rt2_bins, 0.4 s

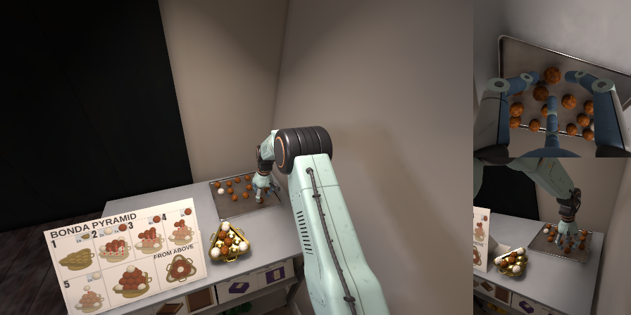R 538 -218 61, 0 0 -100, 36 93 0, 47, tips 0 -31 147, 27 15 147, -28 16 147. Base. Camera 49 170 739, 72 -37 -59, -46 -89 0

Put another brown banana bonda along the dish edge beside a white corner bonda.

0 128 128 112 128 128 128 190 128 132 128 124 126 128 133 125 128 128 128 128
